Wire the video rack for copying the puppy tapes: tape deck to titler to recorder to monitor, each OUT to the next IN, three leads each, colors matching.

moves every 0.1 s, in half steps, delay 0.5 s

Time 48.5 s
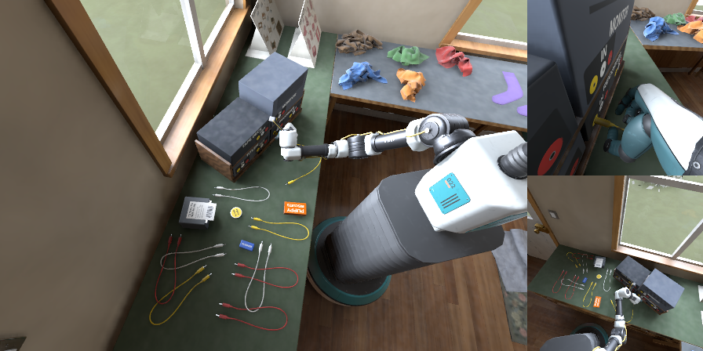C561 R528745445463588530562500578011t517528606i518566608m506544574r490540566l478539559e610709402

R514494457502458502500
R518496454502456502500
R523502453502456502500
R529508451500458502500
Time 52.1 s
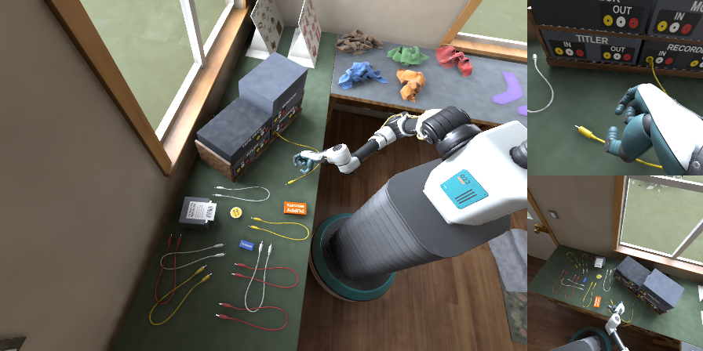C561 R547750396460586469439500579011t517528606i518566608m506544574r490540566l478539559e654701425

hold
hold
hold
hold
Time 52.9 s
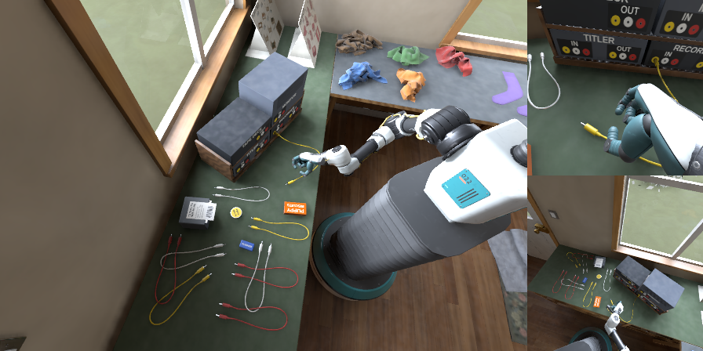C561 R547750394461586468437500578011t517528606i518566608m506544574r490540566l478539559e653701426

R506466502500490500500
R504516499490498492500
R503544497
R502540494493502495500
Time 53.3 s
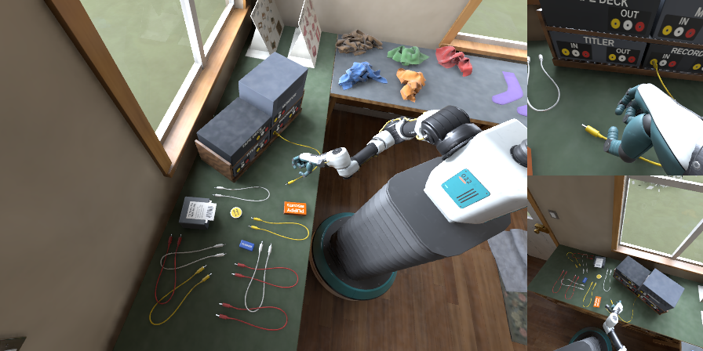C561 R546749393458587472440496580011t517528606i518566608m506544574r490540566l478539559e654704422

R500522494
R499508497
hold
hold
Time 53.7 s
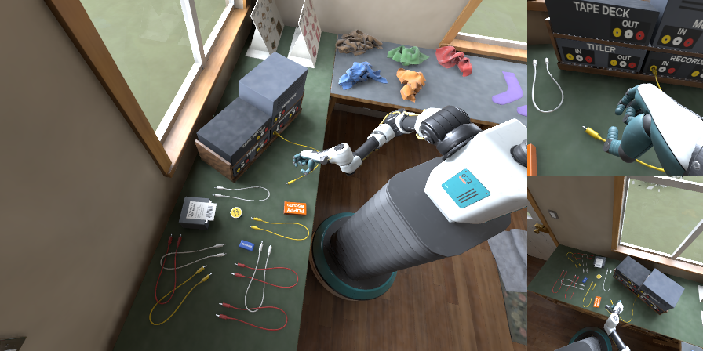C561 R547745393461587469436498577011t517528606i518566608m506544574r490540566l478539559e652699428

hold
R482516479502506501500
R463534459502512501500
R459548454500516500500
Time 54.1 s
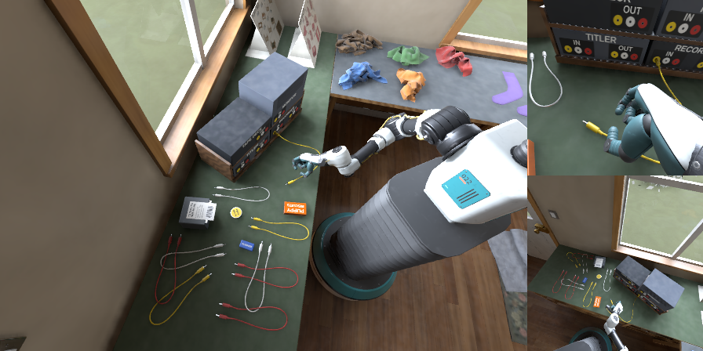C561 R547750393461586468436500577011t517528606i518566608m506544574r490540566l478539559e653702425

R472550465501516498500
R489546483
R496538494
R500524500
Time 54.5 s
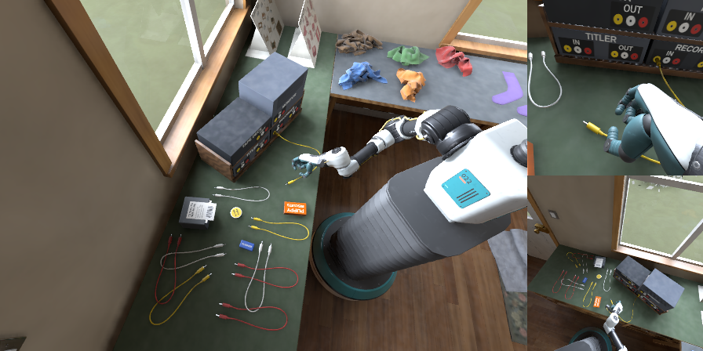C561 R545752391460587469438500579011t517528606i518566608m506544574r490540566l478539559e653703422

R502516501
R501510498
R501508498
hold
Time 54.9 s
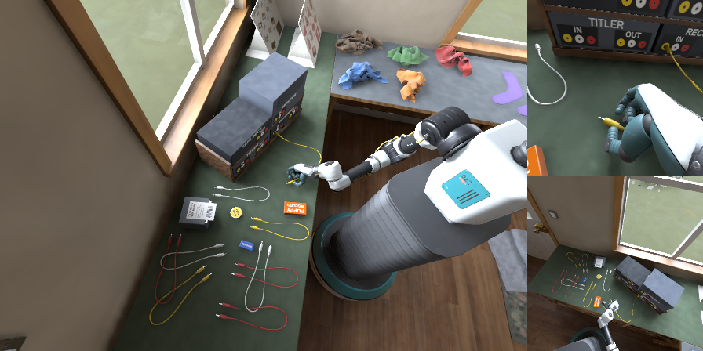C561 R540761386459587473445500584011t517528606i518566608m506544574r490540566l478539559e651716402

hold
Rt500504501i500495500
hold
Ri500495500
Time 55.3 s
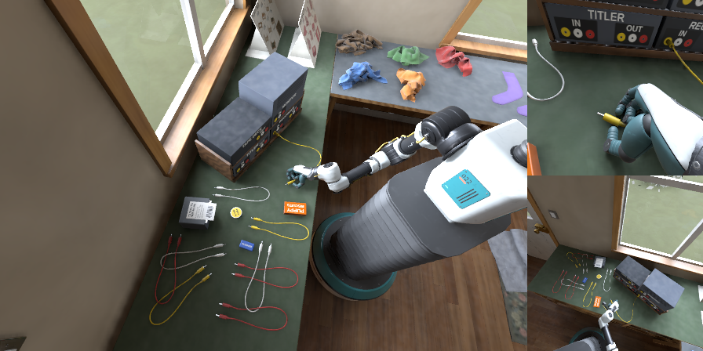C561 R540764386458587473445500583011t517529606i518566608m506544574r490540566l478539559e651716401

Ri501495500
Rt500502500i501495500
Ri500495500
Rt499503500i500495500
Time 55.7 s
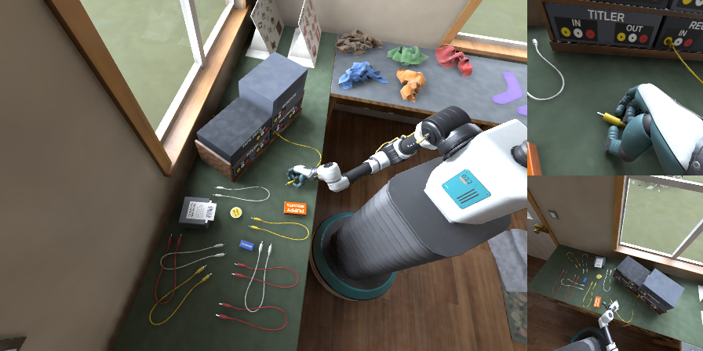C561 R540764386458587473445500583009t518530606i518564608m506544574r490540566l478539559e651716401

Rt499501499i500498499
R501504498t500505497i501494497m500500498r500500497l501500498
Rt501509495i502491495m500500497
Rr500500497l501500497
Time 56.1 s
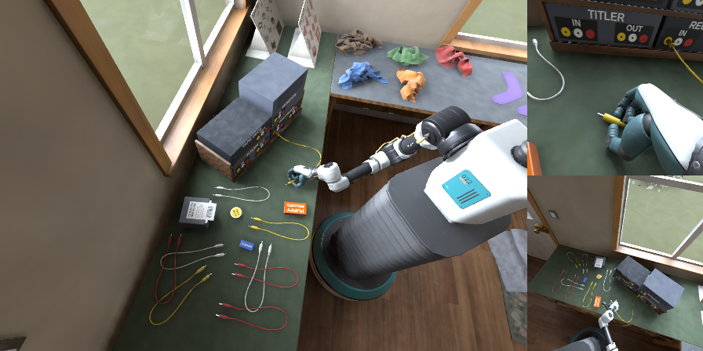C561 R540764386458587473445500583003t518533606i519558608m506544574r490540566l478539559e651716401

Rm500500497r500500497
Rt500508497m500500497r500500497l500500498
Ri501491496m500500497r500500497l500500498
Rt500508497m501500497r500500497l500501498
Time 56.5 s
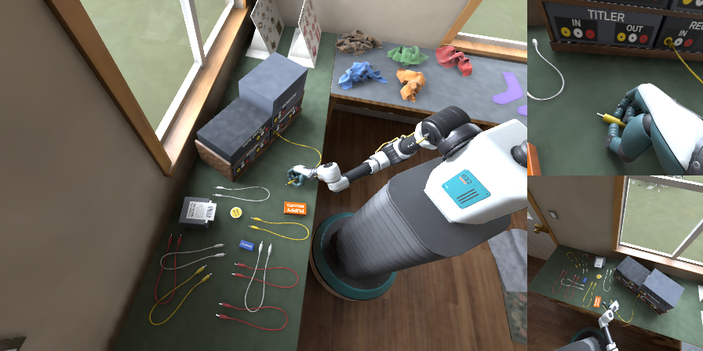C561 R540765386458587473445500583001t518534605i519557607m506544573r490540565l479539558e651716401

hold
R503496499501506498500m500500497r500501497l500501498
R504482499501514496500
R506460500499522496500m500500497l500501498
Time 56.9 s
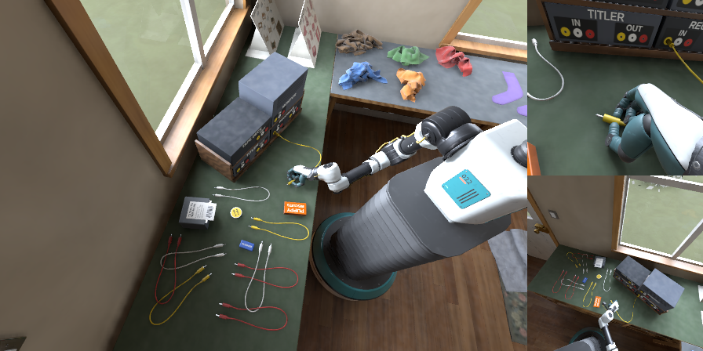C561 R540765386458587473445500583000t518535605i519556607m506544569r490540561l479540555e651716401

R508436503498530493500t501506498i501494497m500501498r500501499
R511418504498538495500t501503499i501496498
R511408506496540494500t501504498r499501499
R504402512496540499500t501505498i501494497r499501499
